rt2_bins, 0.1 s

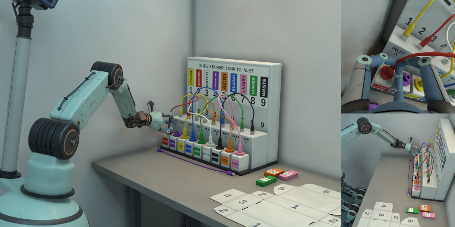R 718 324 129, 97 0 -26, 0 -100 0, 0, tips 0 -13 131, 3 2 132, -6 6 131. Base. Camera -595 -1218 610, 63 75 -21, 76 -65 0

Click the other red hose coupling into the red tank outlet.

0 128 128 128 128 128 128 232 128 128 128 128 128 128 128 128 128 128 128 128
